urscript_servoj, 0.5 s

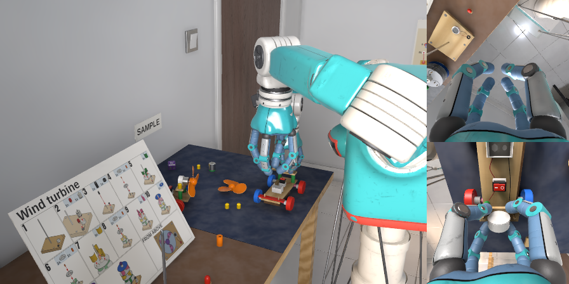R joints 59 59 -67 138 74 -89 147, 289 -204 81, -1 1 -100, 54 -84 -2, 28, tips 0 -20 122, 23 0 123, 0 21 123, -21 0 123. L joints 137 101 -107 137 -56 90 -45, 269 320 326, 1 -1 -100, -22 -97 0, 18, tips 0 16 123, 16 0 124, 0 -16 123, -16 0 124. Torso joints 422. Base. Camera 163 1103 689, 25 -89 -37, -96 -27 -1
servoj([1.0336, 1.0293, -1.1771, 2.4163, 1.2979, -1.5609, 2.5648]) # right
rq_move(199) # right
set_thumb([0.000, -0.020, 0.122]) # right
set_index([0.023, 0.000, 0.123]) # right
set_middle([0.000, 0.021, 0.123]) # right
set_ring([-0.021, 0.000, 0.123]) # right
servoj([2.3985, 1.7564, -1.8661, 2.3976, -0.9811, 1.5719, -0.7777]) # left
rq_move(218) # left
set_thumb([0.000, 0.016, 0.123]) # left
set_index([0.016, 0.000, 0.124]) # left
set_middle([0.000, -0.016, 0.123]) # left
set_ring([-0.016, 0.000, 0.124]) # left
set_torso([0.422])
set_base([0.000, 0.000, 0.0000])

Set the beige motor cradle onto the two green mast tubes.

servoj([1.0675, 1.0433, -1.1431, 2.4314, 1.3591, -1.5792, 2.5731]) # right
rq_move(158) # right
set_thumb([0.000, -0.030, 0.123]) # right
set_index([0.031, 0.000, 0.123]) # right
set_middle([0.000, 0.030, 0.123]) # right
set_ring([-0.030, 0.000, 0.124]) # right
servoj([2.2480, 1.4035, -1.8828, 2.3740, -1.0826, 1.2752, -0.6322]) # left
rq_move(165) # left
set_thumb([0.000, 0.029, 0.123]) # left
set_index([0.029, 0.000, 0.123]) # left
set_middle([0.000, -0.029, 0.123]) # left
set_ring([-0.029, 0.000, 0.123]) # left
